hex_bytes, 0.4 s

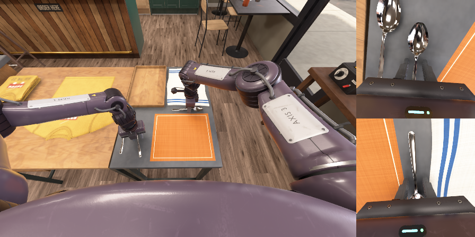R 64 634 476, 0 100 0, -1 0 100, 32. L -212 634 284, 0 100 0, 96 0 28, 32. Base. Head 0 57. Camera 648, 0 84 54, 100 0 0

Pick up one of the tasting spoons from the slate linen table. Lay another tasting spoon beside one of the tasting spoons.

8008008008067FC7FDFFE800800800800800800FFF800800800800800
